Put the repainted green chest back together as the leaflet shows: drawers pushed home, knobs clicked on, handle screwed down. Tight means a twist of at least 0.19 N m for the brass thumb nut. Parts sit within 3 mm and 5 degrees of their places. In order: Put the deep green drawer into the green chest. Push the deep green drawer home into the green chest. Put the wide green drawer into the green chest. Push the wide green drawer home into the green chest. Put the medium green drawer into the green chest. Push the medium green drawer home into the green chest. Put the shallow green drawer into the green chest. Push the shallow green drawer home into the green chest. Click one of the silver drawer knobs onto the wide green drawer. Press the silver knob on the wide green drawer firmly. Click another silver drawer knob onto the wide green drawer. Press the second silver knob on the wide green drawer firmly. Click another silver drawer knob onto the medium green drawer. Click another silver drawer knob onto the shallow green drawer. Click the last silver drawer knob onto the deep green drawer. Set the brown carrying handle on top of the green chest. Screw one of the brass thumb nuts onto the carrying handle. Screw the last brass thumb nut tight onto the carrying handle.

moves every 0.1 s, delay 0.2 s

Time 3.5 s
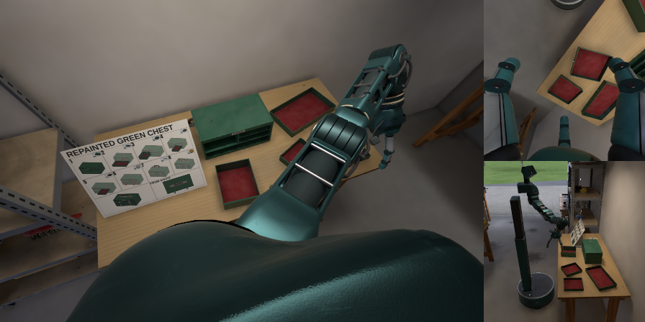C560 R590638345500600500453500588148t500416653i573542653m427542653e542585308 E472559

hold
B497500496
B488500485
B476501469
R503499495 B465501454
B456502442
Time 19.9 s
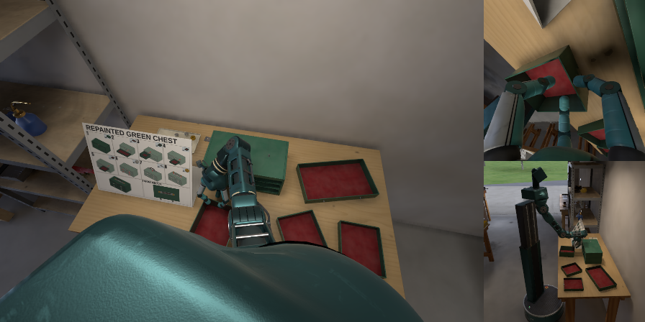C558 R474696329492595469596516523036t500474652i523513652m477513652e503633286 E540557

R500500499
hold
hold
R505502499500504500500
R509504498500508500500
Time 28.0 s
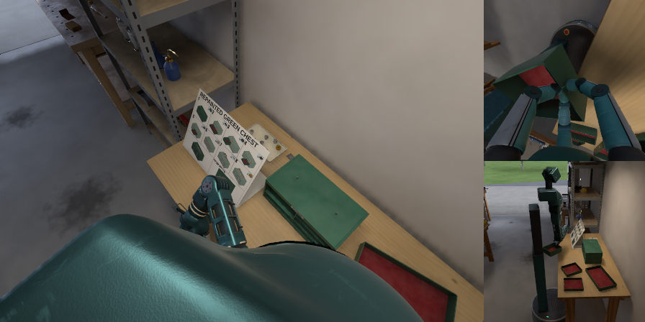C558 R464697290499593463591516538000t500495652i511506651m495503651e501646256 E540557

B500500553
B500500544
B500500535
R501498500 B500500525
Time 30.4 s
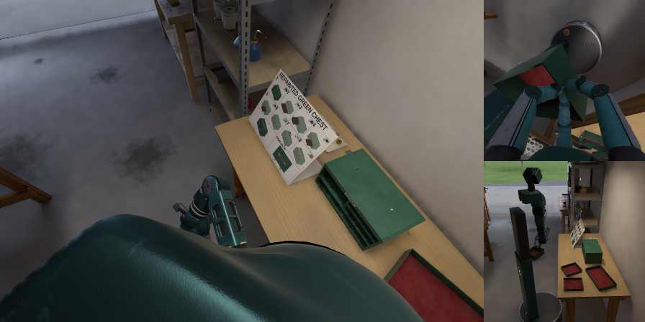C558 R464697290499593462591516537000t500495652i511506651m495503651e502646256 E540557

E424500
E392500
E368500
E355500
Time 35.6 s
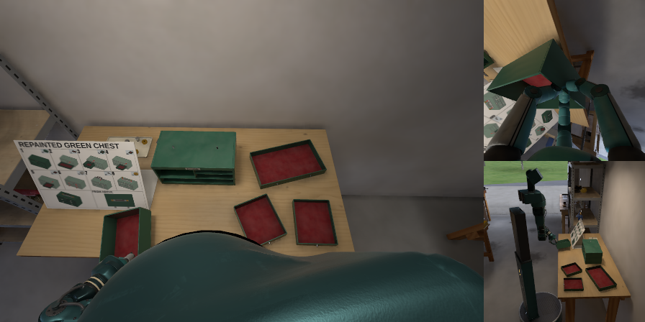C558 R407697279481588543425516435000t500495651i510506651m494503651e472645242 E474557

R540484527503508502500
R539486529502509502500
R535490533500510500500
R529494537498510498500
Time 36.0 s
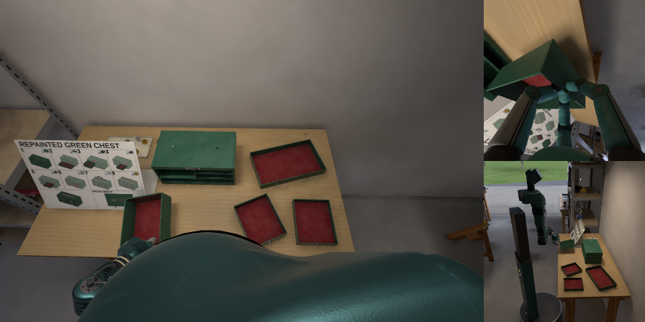C558 R424691291483587546420515442000t500495651i510506651m494503651e486647243 E474557

R519499537495507495500
R507501534494504493500
R500501525495502494500
R498500516497500496500
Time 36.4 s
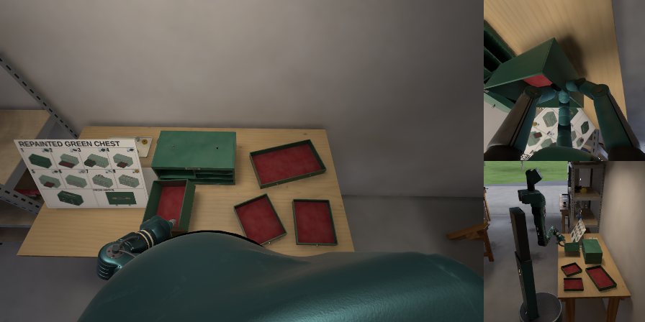C558 R435689306492591541414514451000t500495651i510506651m494503651e482647247 E474557

R499499507
R500499501501500499500
R501498499
R500498499502500500500
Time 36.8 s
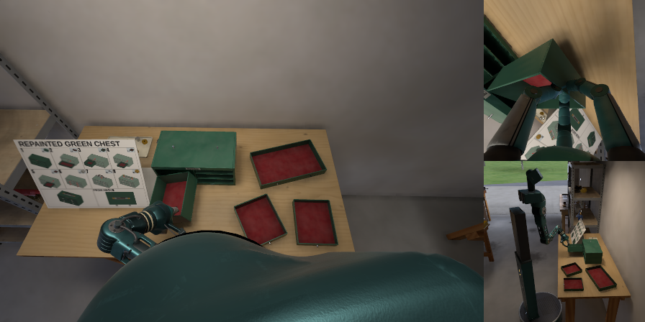C558 R435690312497594535415516450000t500495651i510506651m494503651e479646250 E474557

R500498500503500502500
R501498497502500510500
R503496495502500519500
R507493494501500522500
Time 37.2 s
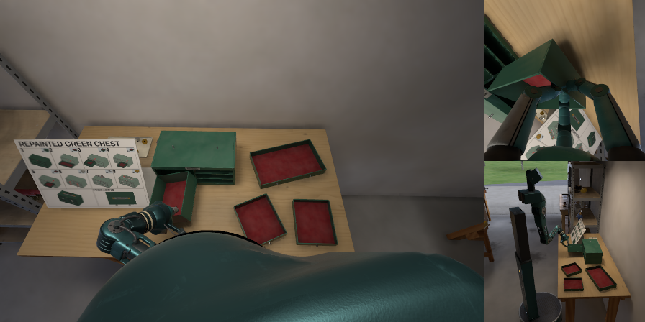C558 R435690312496593536415516450000t500495651i510506651m494503651e479646250 E474557

R509491496501499521500
R506493498502499513500
hold
hold
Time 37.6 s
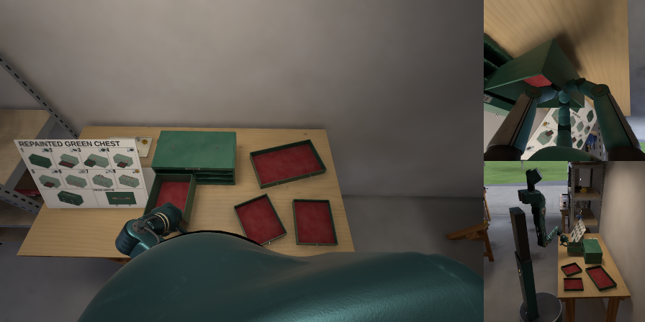C558 R436688310468588536414489450000t500495651i510506651m494503651e492647242 E474557

hold
R500499503502498501500
R501498505503497502500
R502498507502497502500
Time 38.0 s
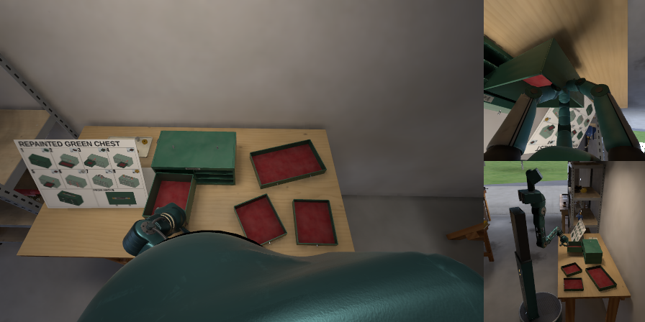C558 R436688310467587536414488450000t500495651i510506651m494503651e493647242 E474557

R502499509502498501500
R501499510
R500499509
R500498505
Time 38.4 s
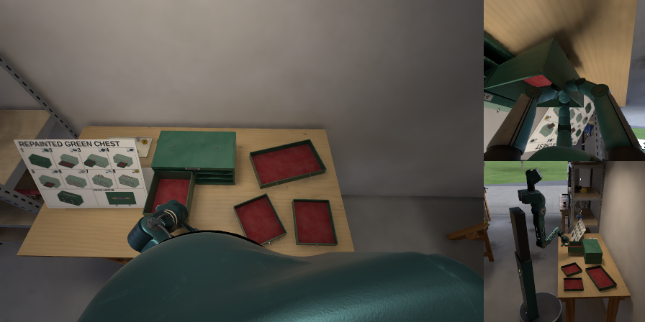C558 R436688314464586536417487446000t500495651i510506651m494503651e492647242 E474557

hold
R501498500
hold
R500499502
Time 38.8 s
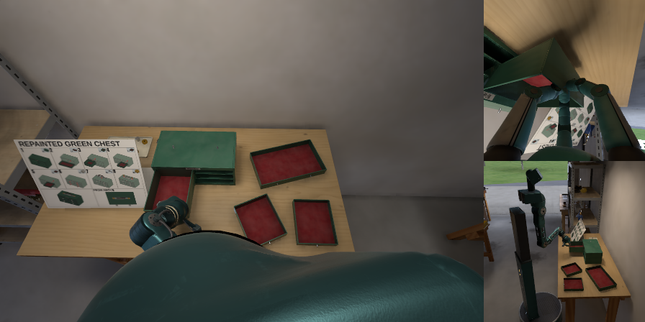C558 R436688315464586536417487446000t500495651i510506651m494503651e492647243 E474557

R500499515
R501498529
R502498536
R502498537
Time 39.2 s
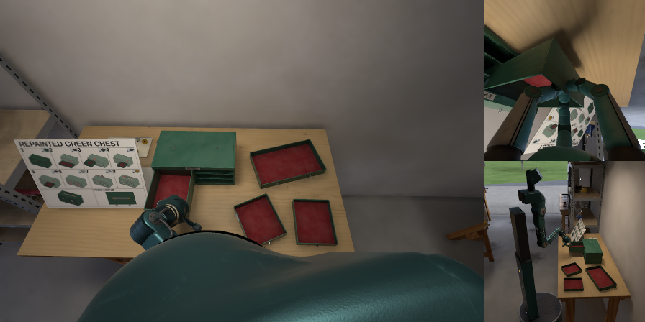C558 R436688320464586536417487446000t500495651i510506651m494503651e489647246 E474557

R502498537
R502498537
R502498536
R502498533
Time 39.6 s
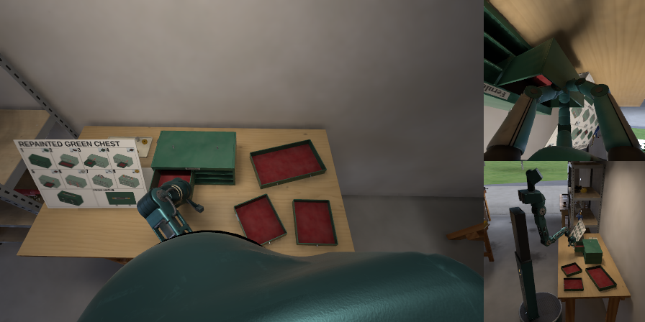C558 R437688333464586536417487446000t500495651i510506651m494503651e484646253 E474557

R501498521
hold
R501498499
hold
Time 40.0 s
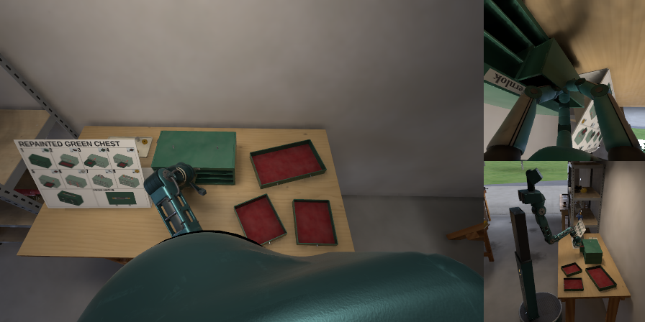C558 R437688347464586536417487446000t500495651i510506651m494503651e480644262 E474557

hold
hold
R500498500501500501500
hold
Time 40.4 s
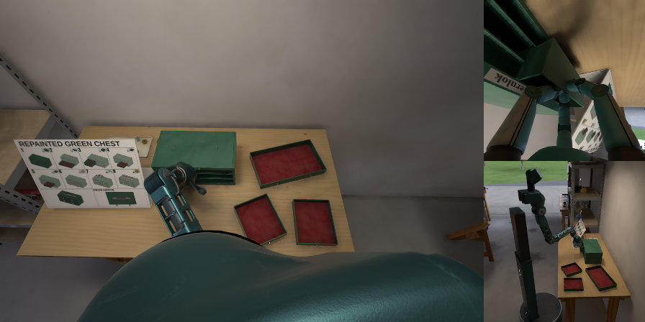C558 R437688347464586536417487446000t500495651i510506651m494503651e480644262 E474557

R501498500
hold
hold
hold
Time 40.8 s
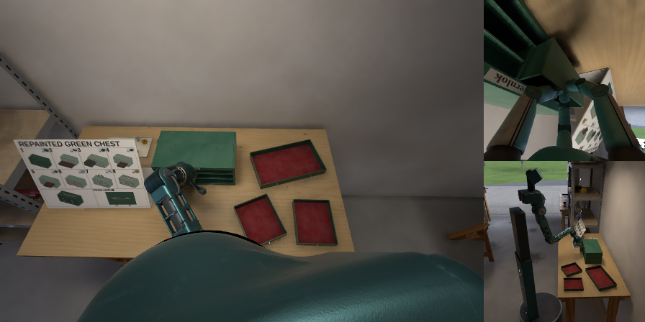C558 R437687347463586536417487446000t500495651i510506651m494503651e480644262 E474557

R500498500500500500500t500514491i482490488m518490487
Rt500499500i499500500m501500500
Ri501500500m499500500
R501496498t500499500i501501500m499501500
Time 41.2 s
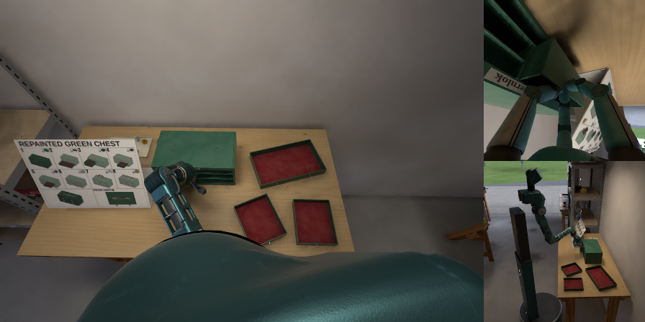C558 R437687347463586535417486446000t500494652i511506651m494503652e480644263 E474557

R501485498t500499499i501500499m499501499
R500476497501500499500t500498499i501501499m499501499
R496482490506503494500t500490500i507504500m492504500
R492496480511507488500t500486501i510506501m489506501
